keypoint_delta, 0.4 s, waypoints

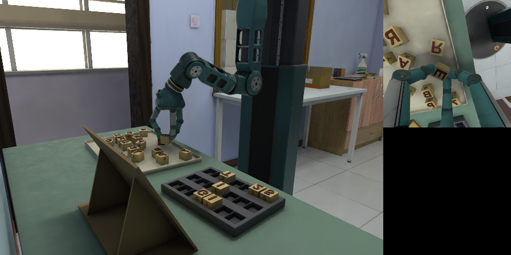R -69 281 916, 0 100 0, 97 0 -24, 21, tips 0 -37 152, 9 5 152, -9 5 152. Base. Camera 332, 0 27 96, 100 -1 0

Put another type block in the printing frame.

R516469457516499494487499506t500515496i494496496m507496496 B500500500
